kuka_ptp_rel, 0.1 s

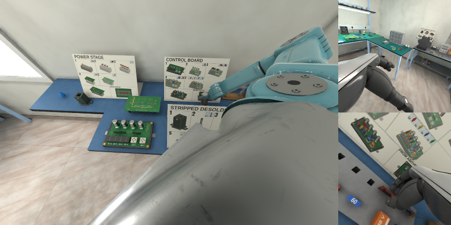R joints 71 89 -125 102 -155 35 -71, 268 -543 833, -14 14 -98, 67 -71 -20, 20, tips 15 29 124, 21 64 125, 4 64 125. L joints 133 36 -134 141 66 -106 -148, 421 297 1185, 76 11 -64, 15 -99 0, 96, tips 15 12 123, 21 -106 124, 4 -106 125. Torso joints 405. Base. Head -44 56. Camera 90 -49 1449, 40 -38 -83, -69 -72 0

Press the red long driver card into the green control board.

R: GRIP(5.6)
R: SET_thumb({thumb_x 1.0, thumb_y 9.8, thumb_z -3.1})
R: SET_index({index_x -0.5, index_y -6.3, index_z -2.0})
R: SET_middle({middle_x 0.0, middle_y -3.1, middle_z -1.4})
